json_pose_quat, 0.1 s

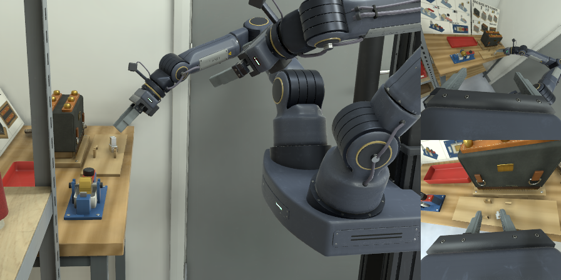R 517 -358 87, 70 18 -69, 12 -98 -14, 41. L 317 142 354, 47 -76 -45, -66 -64 40, 110. Base. Camera 569 1213 551, -18 -93 -30, -98 18 3
{"right": {"position": [0.517, -0.358, 0.087], "rotation": [0.086, -0.920, -0.027, -0.381], "gripper": 0.041}, "left": {"position": [0.317, 0.142, 0.354], "rotation": [0.353, 0.820, -0.234, 0.385], "gripper": 0.110}, "base": [0.000, 0.000, 0.000]}

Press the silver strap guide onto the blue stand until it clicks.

{"right": {"position": [0.511, -0.377, 0.079], "rotation": [0.060, -0.904, -0.098, -0.411]}, "left": {"rotation": [0.353, 0.820, -0.234, 0.386]}}
